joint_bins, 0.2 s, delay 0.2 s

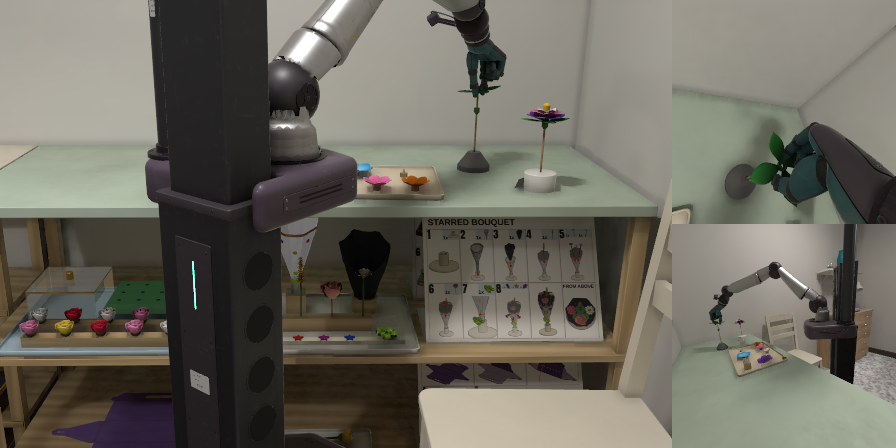R joints 6 48 12 59 -14 37 6, 771 16 978, 0 0 -100, 100 1 0, 9, tips 15 29 124, 15 64 125, 7 44 68, -10 42 61, -21 40 55. Torso joints 636. Base. Camera -875 -860 1243, 74 59 -31, 63 -78 1

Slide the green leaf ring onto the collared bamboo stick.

128 128 128 128 128 127 128 27 128 128 128 128 128 128 128 128 129 128 128 128 129 128 129 128 128 128 128
